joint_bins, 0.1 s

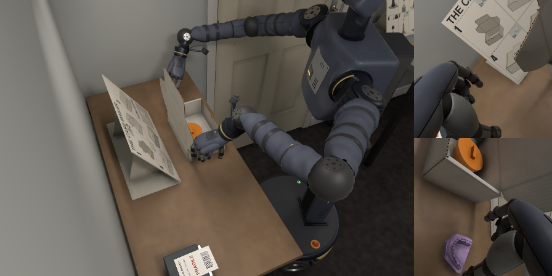R joints 51 45 -50 71 94 -64 -83, 625 -282 90, 31 -2 -95, 8 100 0, 61, tips 15 -5 125, 15 99 126, 7 43 74, -10 40 66, -22 39 60. L joints 108 59 -116 126 54 -64 77, 500 221 212, 0 0 -100, -100 0 0, 47, tips 15 -5 124, 15 -89 125, 6 -43 74, -10 -41 66, -21 -39 60. Torso joints 790. Base. Camera 537 889 1068, -4 -66 -75, -100 4 1

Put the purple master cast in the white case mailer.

128 126 128 124 129 128 124 161 128 128 128 128 128 128 128 128 128 128 128 128 128 128 128 128 128 128 128 128 128 128 124 128 128 128 128 128 128 128 128 128 128 128 128 128 128 128 128 128 128 128
